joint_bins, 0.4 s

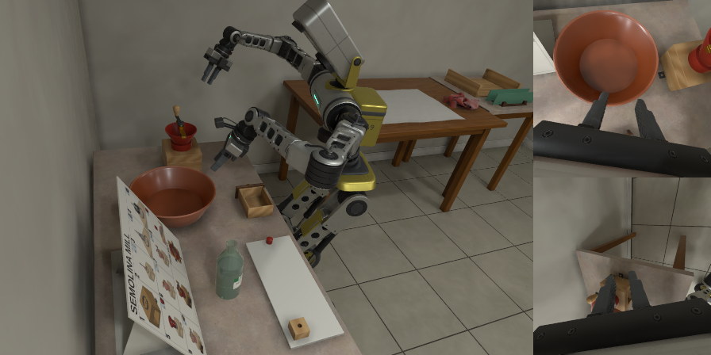R joints 102 71 -87 101 -85 72 -87, 508 -315 244, 45 25 -85, -75 -40 -52, 22. L joints 99 64 -95 127 -112 70 57, 457 214 176, 54 -10 -84, -18 -98 0, 44. Torso joints 354. Base. Camera 472 1246 856, -14 -81 -57, -99 9 12

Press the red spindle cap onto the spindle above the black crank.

128 128 128 128 128 128 128 51 109 206 121 151 131 90 56 101 128 128 128 128
